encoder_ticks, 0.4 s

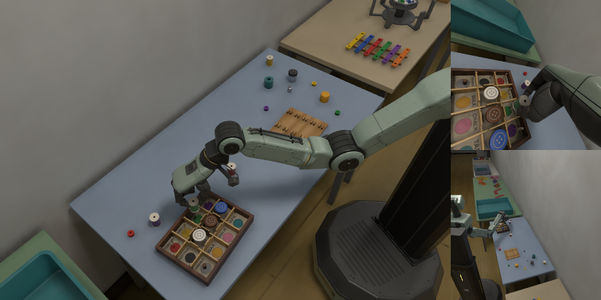R joints 18 42 74 3 -79 -4, 797 -205 116, 0 0 -100, 97 -23 0, 13, tips 19 33 149, 21 75 150, 8 54 76, -14 51 67. Torso joints 615. Base. Camera 916 355 1025, -25 -59 -77, -90 43 -4
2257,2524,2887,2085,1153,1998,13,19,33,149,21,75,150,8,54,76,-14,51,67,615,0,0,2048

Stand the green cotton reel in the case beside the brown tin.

2257,2518,2882,2085,1164,1997,0,21,45,146,22,65,147,8,54,76,-14,51,68,615,0,0,2048
